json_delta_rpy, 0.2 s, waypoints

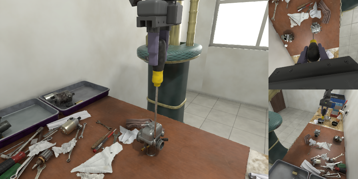R 586 307 346, 0 -1 -100, -100 -1 0, 33. Camera 924 500 437, -71 -57 -41, -61 79 -3

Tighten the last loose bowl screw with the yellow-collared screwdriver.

{"arm": {"position": {"x": -1.7, "y": -0.2, "z": -1.3}, "rotation": {"roll": -0.5, "pitch": -0.2, "yaw": -18.5}, "grip": 0.21}}
